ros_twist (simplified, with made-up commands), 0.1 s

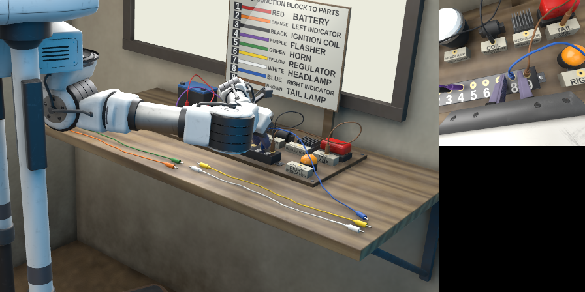R 821 91 59, 60 22 -77, 35 -94 0, 24. Base. Camera -218 -1372 727, 49 80 -36, 86 -51 5

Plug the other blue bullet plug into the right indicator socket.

twist: {linear: {x: -0.045, y: -0.018, z: 0.054}, angular: {x: 0.00, y: 0.00, z: 0.00}}
gripper: {position: 0.024}
cmd_vel: {linear: {x: 0.000, y: 0.000}, angular: {z: 0.00}}
